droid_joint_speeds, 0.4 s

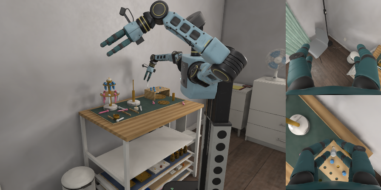R joints 49 96 -63 47 118 -69 40, 336 -760 201, 36 -2 -93, -5 -100 0, 13, tips 19 -15 131, 19 14 131, -19 16 131, -19 -15 132. L joints 26 105 15 105 -81 70 -70, 485 427 567, 84 0 -54, 0 -100 0, 112, tips 19 66 131, 19 -66 131, -19 -66 131, -19 66 131. Torso joints 736. Base. Camera 357 1202 606, 1 -96 -28, -100 -1 0

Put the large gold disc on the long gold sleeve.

[0.01, -0.03, 0.03, -0.05, -0.03, -0.04, -0.01, 0.88, 0.000, 0.000, 0.000, 0.000, 0.000, 0.000, 0.000, 0.000, 0.000, 0.000, 0.000, -0.003, -0.01, 0.01, 0.00, 0.00, 0.00, -0.01, 0.00, 0.00, 0.000, 0.000, 0.000, 0.000, 0.000, 0.000, 0.000, 0.000, 0.000, 0.000, 0.000, 0.000, 0.000, 0.000, 0.000, 0.000]
